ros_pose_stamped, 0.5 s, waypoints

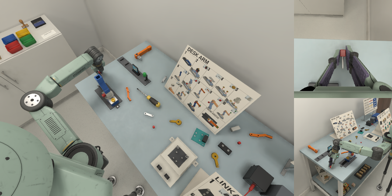R 786 283 37, 22 36 -91, 86 -52 0, 15. Base. Camera 248 -274 795, 47 18 -86, 28 -96 -5
pose: {position: {x: 0.7856, y: 0.2827, z: 0.0372}, orientation: {x: -0.851, y: -0.480, z: -0.188, w: 0.104}}
gripper: {position: 0.0151}
base: {forward: 0.0000, left: 0.0000, turn_left: 0.000}

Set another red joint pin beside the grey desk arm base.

pose: {position: {x: 0.7864, y: 0.2827, z: 0.0257}, orientation: {x: -0.851, y: -0.479, z: -0.189, w: 0.104}}
gripper: {position: 0.0001}
